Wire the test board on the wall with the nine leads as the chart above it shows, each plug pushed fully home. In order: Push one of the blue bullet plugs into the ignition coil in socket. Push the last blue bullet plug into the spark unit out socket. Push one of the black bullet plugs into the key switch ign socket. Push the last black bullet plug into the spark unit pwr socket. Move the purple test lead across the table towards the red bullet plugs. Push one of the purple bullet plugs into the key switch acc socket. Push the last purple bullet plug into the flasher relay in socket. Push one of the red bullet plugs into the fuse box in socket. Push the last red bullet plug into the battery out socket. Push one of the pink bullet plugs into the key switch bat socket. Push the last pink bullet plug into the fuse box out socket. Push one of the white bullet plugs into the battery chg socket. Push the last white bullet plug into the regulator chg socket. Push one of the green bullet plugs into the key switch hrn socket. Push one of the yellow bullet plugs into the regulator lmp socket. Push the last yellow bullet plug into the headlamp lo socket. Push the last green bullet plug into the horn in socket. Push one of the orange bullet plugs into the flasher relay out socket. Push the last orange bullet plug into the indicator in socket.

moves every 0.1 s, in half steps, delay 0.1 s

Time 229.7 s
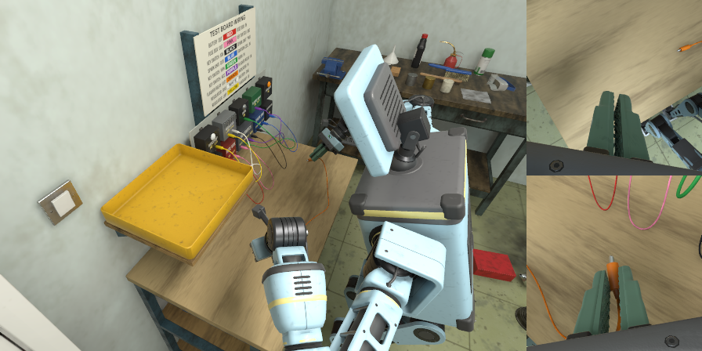C542 R554705502432570480471500596011e664663532 L503682367483590541592500539003e527658274

R553476613500528500500e569540459
R553476613500528500500e552534462
R554476615502528499500e545526467
R554474615502526499500e535518473
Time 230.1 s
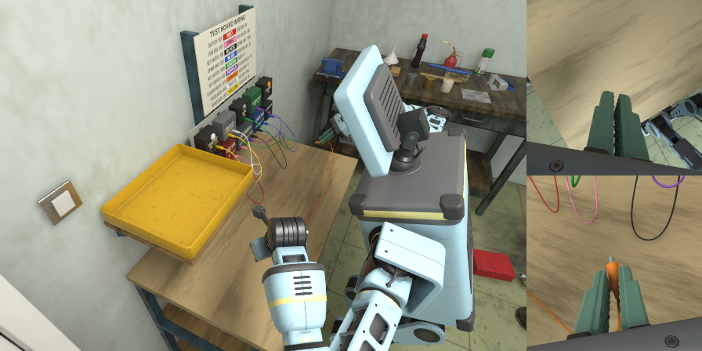C542 R566699527429570494492500600011e680671523 L503682367482590541592500539003e527659274

R556476614499526498500e527514478
R556476614500526500500e518510484
R556474614500526500500e508510490
R557476613502526499500
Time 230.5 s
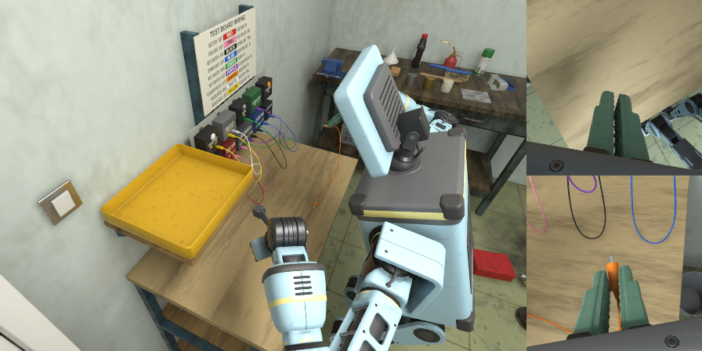C542 R578694551429570507511500599011e685674518 L503682367483590540592500539003e527659274

R557474613502526499500
R557480613500524500500
R555474612500524500500e487494513
R548472614502526499500e476488522
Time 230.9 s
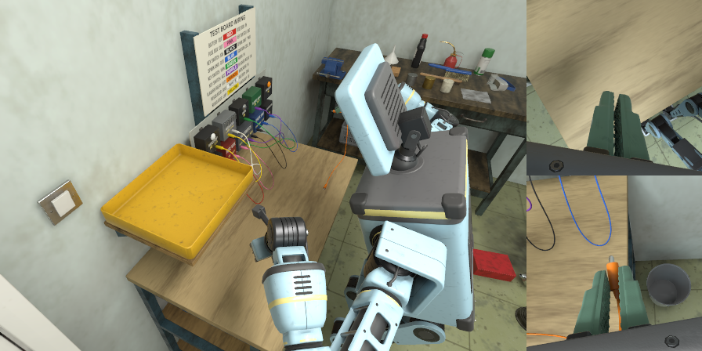C542 R592688578432570521530501595011e685673519 L503682367482590540592500539003e527658274

R529468605502526499500e469480526
R473470558502518499500e463470531
R415478504502510499500e455468533
R384486467502506499500e452470533
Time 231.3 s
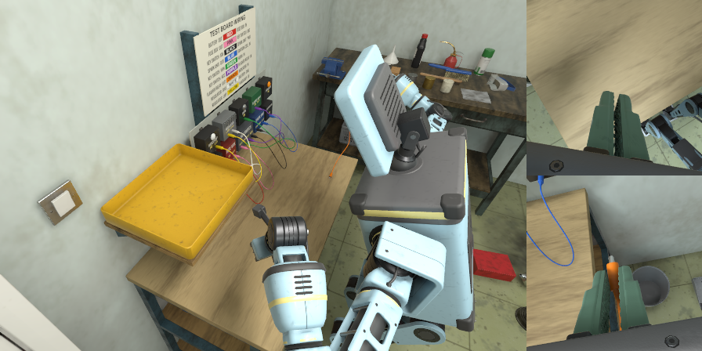C542 R587682591436571530543500590011e677668525 L503682367482590540592500539003e527659274

R381488450
R385494445
R386492447
R386492447498498501500
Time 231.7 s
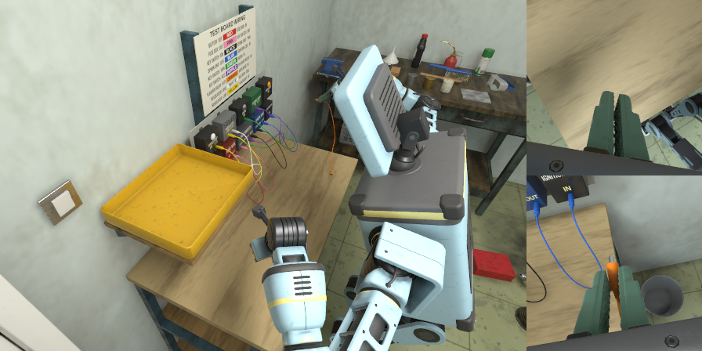C542 R566680582437571532544499590011e669663530 L503682367482590540592500539003e527659274

R386492447
R387492449e417464519
R387492449e409460517
R387490449e406460512
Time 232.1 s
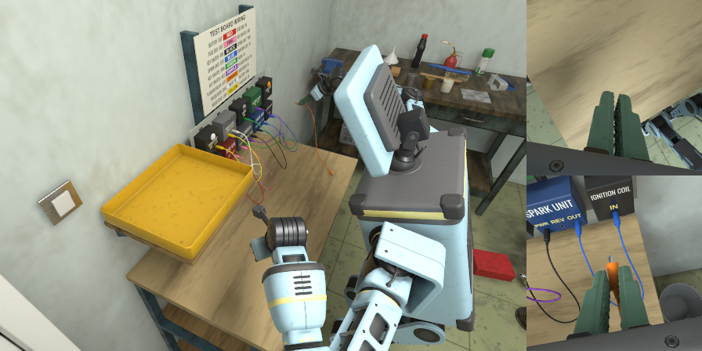C542 R541679571436570531544500590011e653656536 L503682367482590540592500539003e527659274

R390492449
R395490450
R403492455
R421494465
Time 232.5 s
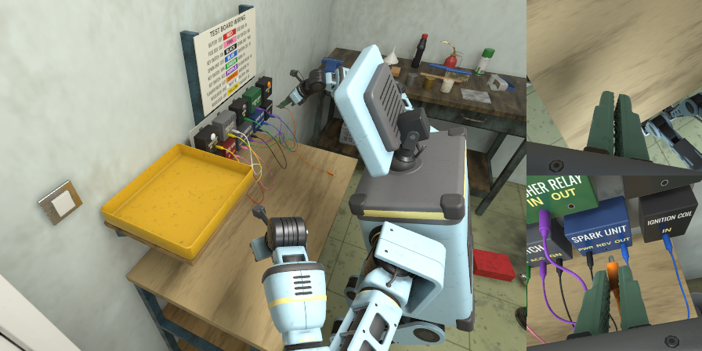C542 R518677560436570531544500590011e632649537 L503682367482590540592500539003e527659274

R443496474
R471496488
R491498496
hold
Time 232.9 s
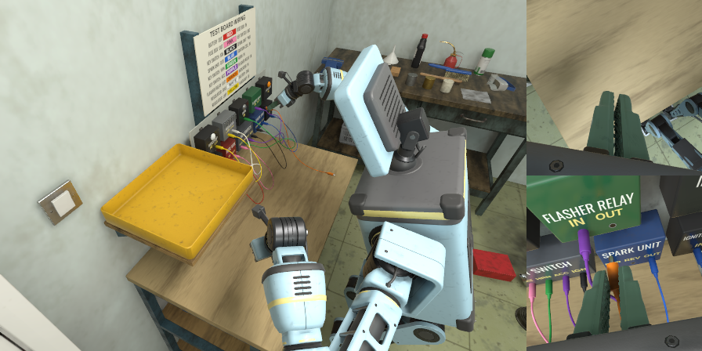C542 R507676556436570531544500590011e620646536 L503682367483590540592500539003e527659274

hold
hold
hold
hold
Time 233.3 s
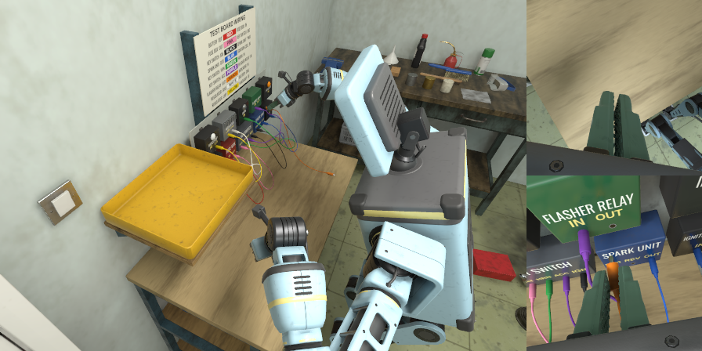C542 R507677555436570531544500590011e620646536 L503682367483590540592500539003e527659274

hold
R490498514e486494497
R480498524e475490494
R474498523
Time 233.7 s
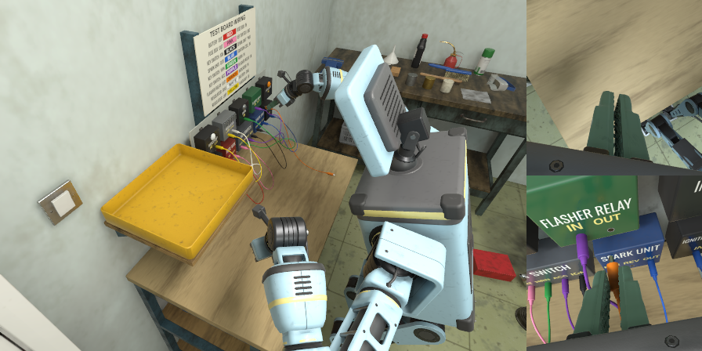C542 R506676557436570531544500590011e619646536 L503682367482590540592500539003e527659274

R477500517
R480500510
R484498508
R486498509
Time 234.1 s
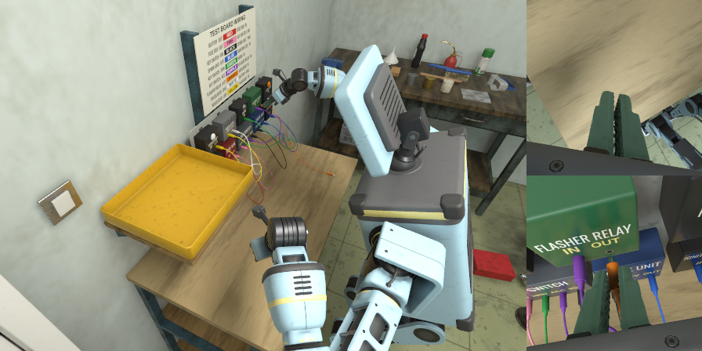C542 R501676561436570531543500590011e613645534 L503682367482590540592500539003e527659274

R485500510
R483502511504500502500
R479502511503500505500
R475500513504500507500
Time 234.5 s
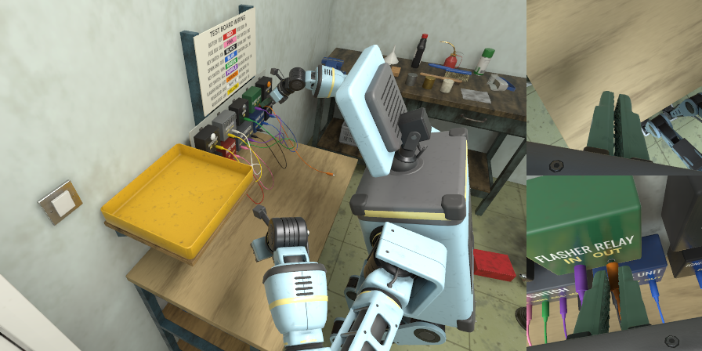C542 R499676561436570531543500590011e611645534 L503681367482590541592500539003e527659274

R470500516504502507500
hold
R481500512
R491500508502500503500
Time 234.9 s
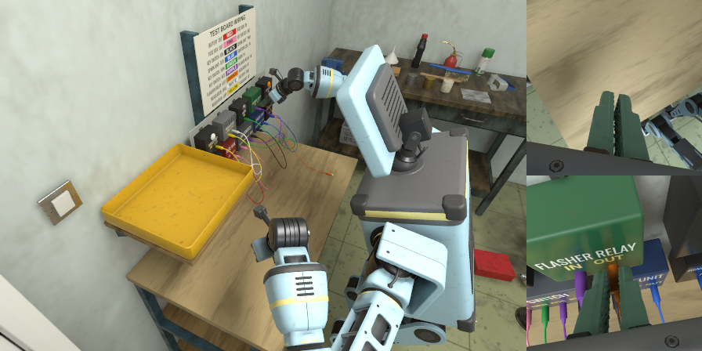C542 R498676562436570531544500590011e609646533 L503681367482590541592500539003e527659274

R498500504501500502500
R499500503500500500500
R501500502
R501500502
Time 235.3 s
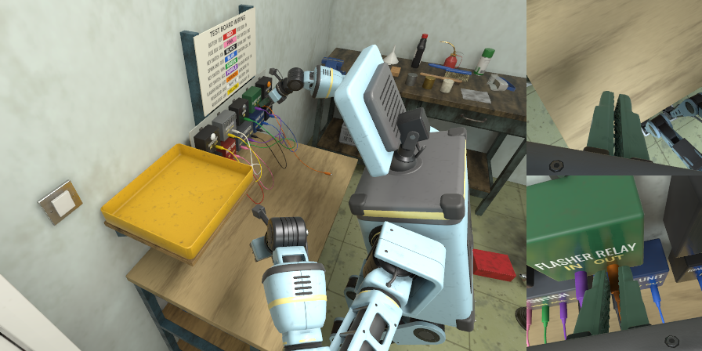C542 R498676562436570531543500590011e610646534 L503682367482590540592500539003e527659274

hold
hold
hold
R501500502499500498511
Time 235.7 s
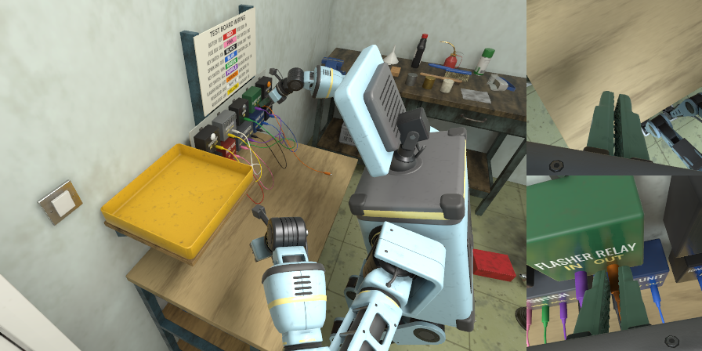C542 R498676562435570531543500590011e610646534 L503682367482590540592500539003e527659274

hold
hold
hold
R502498496
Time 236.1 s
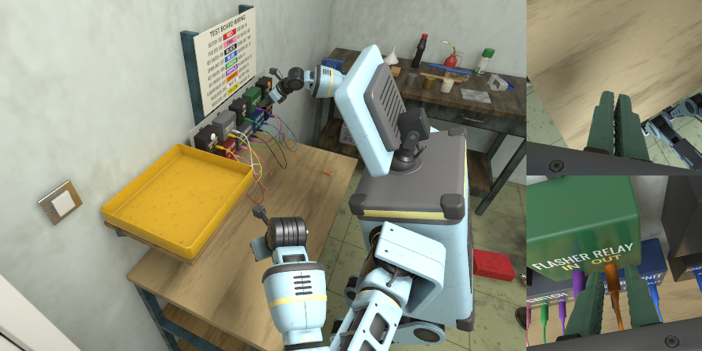C542 R498676562436570531543500590022e610646534 L503682367482590540592500539003e527659274

R520486490
R539472480500498500500
R556470462500478500500e567492512
R564480448499456498509
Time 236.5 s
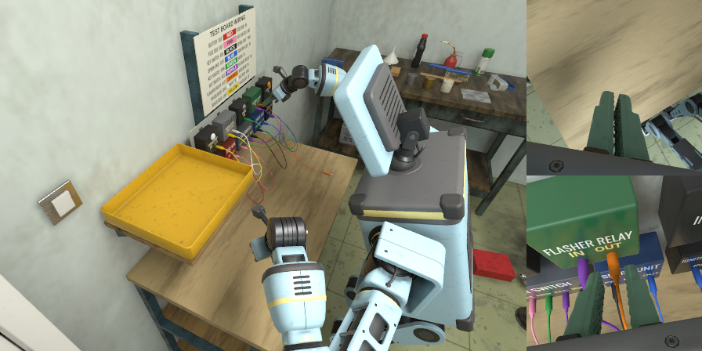C542 R504672559435570529541500591022e614645535 L503682367483590540592500539003e527659274

R557498445499440498500
R544512446501430497500
R534522450501424497500
R534522453501424497500
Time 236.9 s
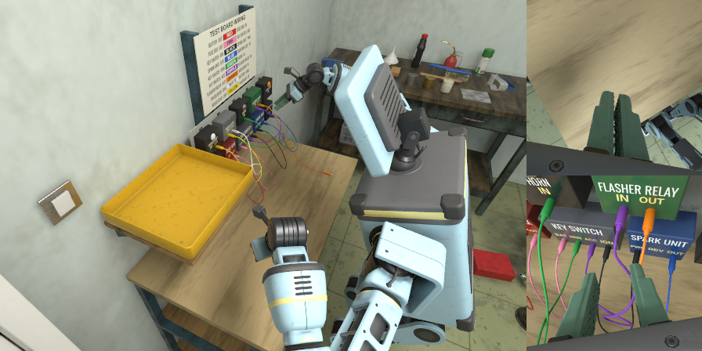C542 R515672547430572499497499600031e628648537 L503682367483590540592500539003e527659274

R538524455501424497500
R542522457501424497500e491510501
R543522459502424496500
R545520462503426498500
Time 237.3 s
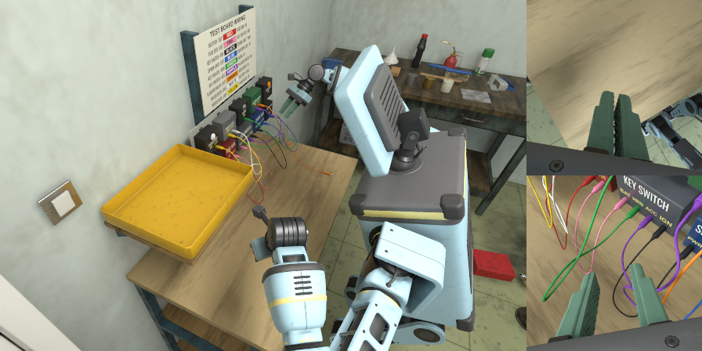C542 R523677538443573462445500583031e628653538 L503682367482590540592500539003e527659274

R549522465503426498500
R552522470503424498500
R554522473503424498500e459502495
R555522475503426498500e464500495
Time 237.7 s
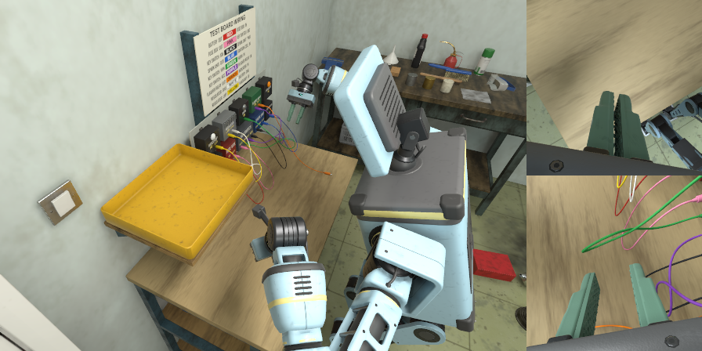C542 R536682530477575438406500535031e620655537 L503682367482590540592500539003e527659274

R555522479504426500500e464498495
R554522485504426500500
R550516490503432501500
R545520493503440501500e479500497
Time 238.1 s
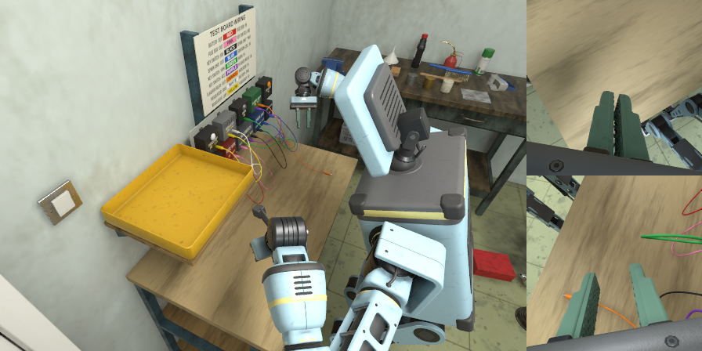C542 R546686527507576436401499488031e615655536 L503682367482590540592500539003e527659274

R542518495503444501500e491470494
R541518498503442501500e487450491
R544516498504438502500e491444489 Le502500499
R548522501504434502500e495452489
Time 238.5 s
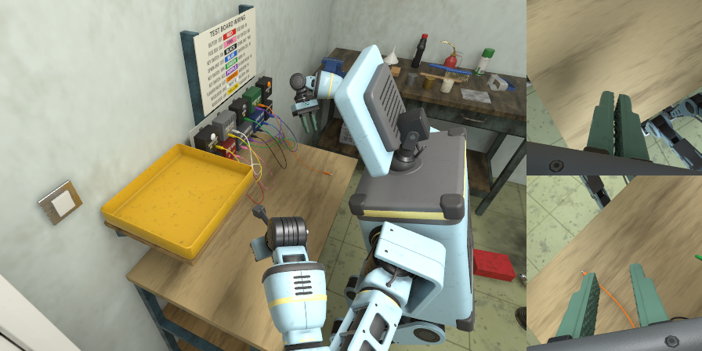C542 R556690526536577448418499442031e611647534 L503682367483590540592500539003e527659274

R549528502504430502500e499462491
R548552505503430501500e502492499
R543580504501436502500e506518506
R533604503501456502500e505534511
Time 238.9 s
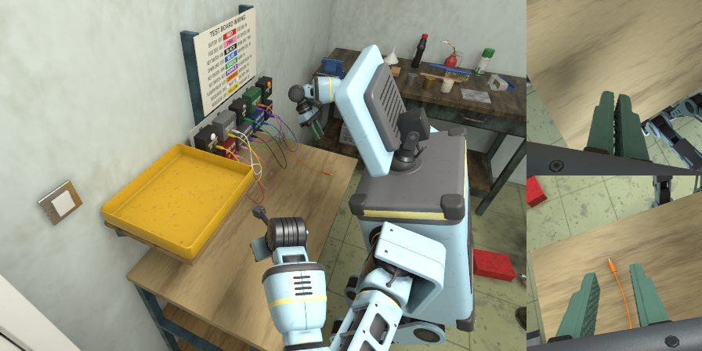C542 R565698526554578470451500413031e611643534 L503682367482590541592500539003e527659274

R522618501501478502500e500540507
R513618499e492544505
R508612497500498500500e485548502
R505592497e486538500
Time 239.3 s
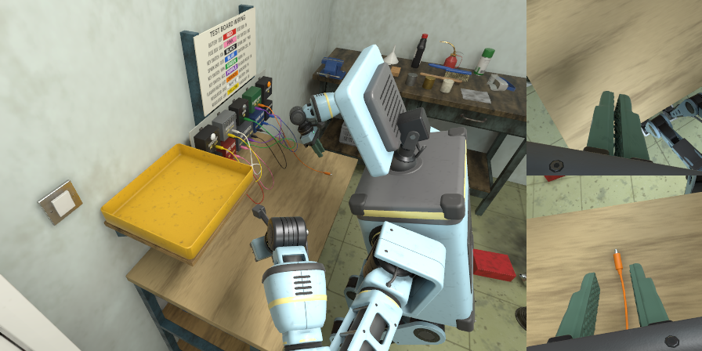C542 R570723526558579478465500406031e611651535 L503682367483590540592500539003e527659274

R503566498
R503536501
R502514499
hold
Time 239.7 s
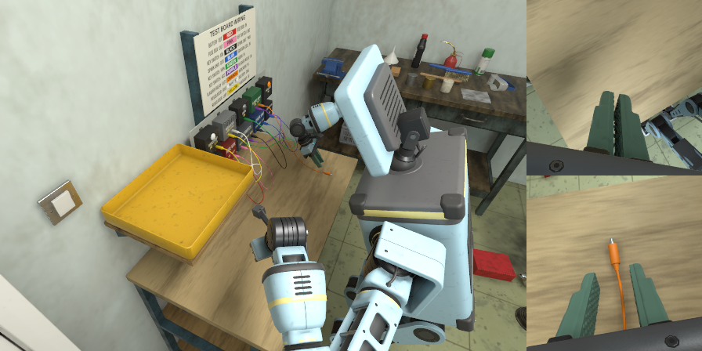C542 R570735526558579478465499406031e608658535 L503682367483590540592500539003e527658274

hold
R510510496500502500494
R520524494
R526534493502502499500
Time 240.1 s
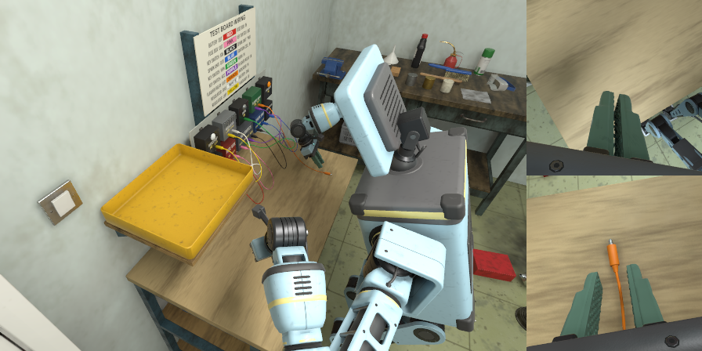C542 R572736525558579478465500406025e609658535 L503682367483590540592500539003e527658274

R526534493e523526507
R521530492501502502500
R517524494
R513518494
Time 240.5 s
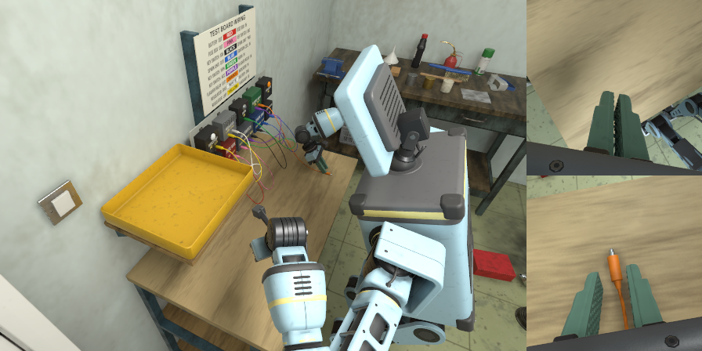C542 R577744524557579478464500407025e614663536 L503682367482590540592500539003e527659274

R511514495500500500475
R506508498
hold
R500502500
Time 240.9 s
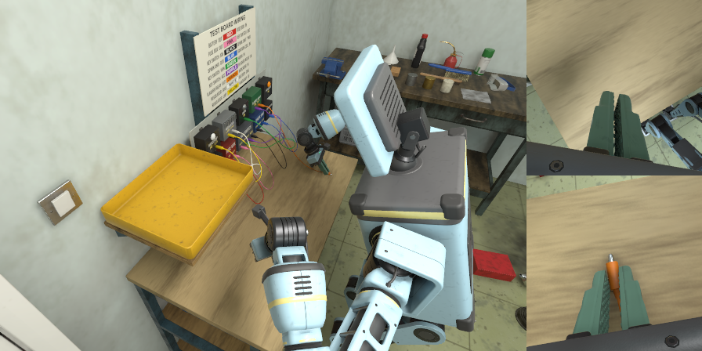C542 R579746523557579478464500407010e615664537 L503682367482590540592500539003e527659274

R500498500
R500476500
R500448500
R499414498e521462503
R499390498499502498500e523454502
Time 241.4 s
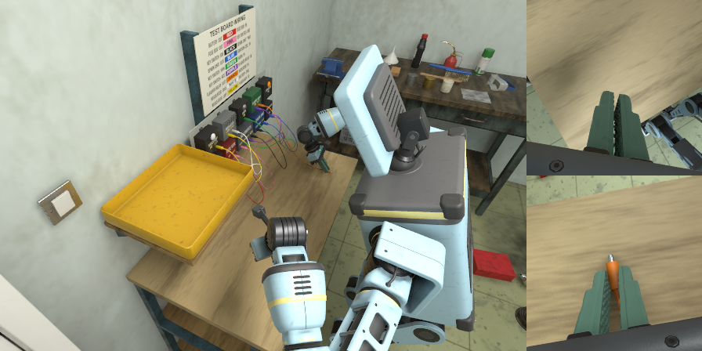C542 R578740523557579478464500407010e617662537 L503682367483590540592500539003e527659274

R494378502499512498500e524456501
R487384506499526498500e519464500
R473402510499546498500
R464422514497562499500
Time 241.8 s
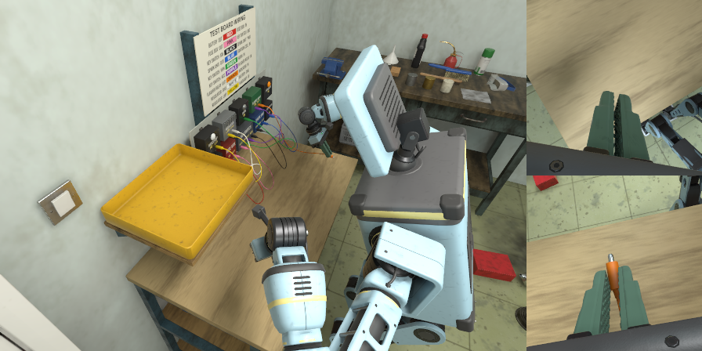C542 R577716524555579473455500411010e622653537 L503682367483590540592500539003e527659274

R459444517497570499500
R455458519500570500500e510492501
R453464520500570500500e509492499
R453466523500572500500e513494499
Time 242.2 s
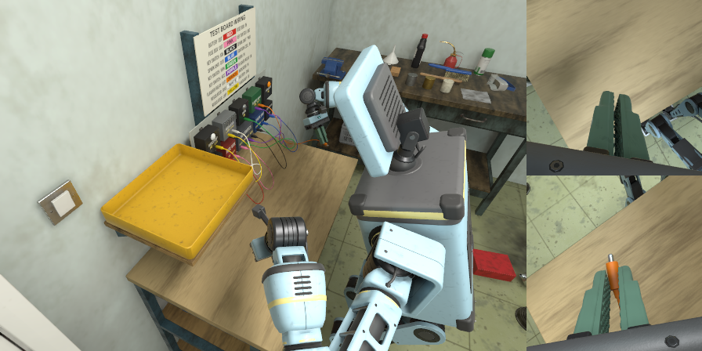C542 R569703527536579450419500442010e624650537 L503682367482590540592500539003e527659274

R452468526500572500500e519496500
R453468527498572501500e522494501
R453466530498572501500e522490501
R452466533500572500500
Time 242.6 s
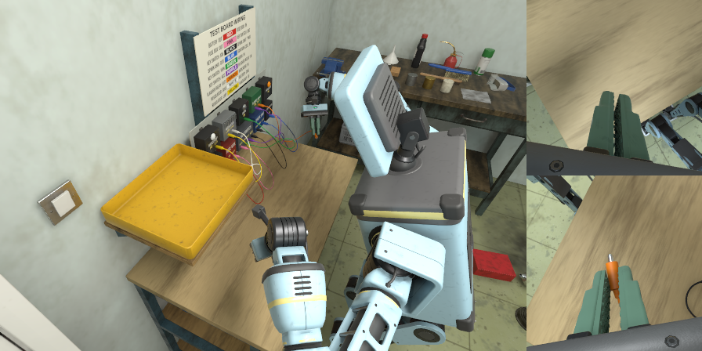C542 R558696532506579439400500491010e628649537 L503682367483590540592500539003e527659274

R451468535500570500500
R454468539498570501500
R454466543498572501500
R458468546500572500500e527490497
